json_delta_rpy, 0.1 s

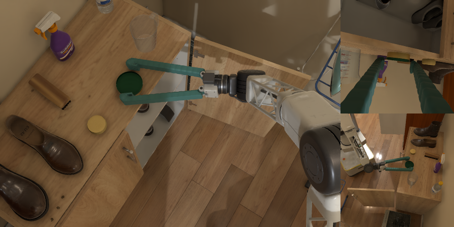R 985 386 867, 34 92 -19, -94 34 0, 104. Camera 419 358 2045, 33 -7 -94, -22 -98 -1

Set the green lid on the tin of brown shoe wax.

{"arm": {"rotation": {"roll": 0.2, "pitch": -0.1, "yaw": 0.0}}}
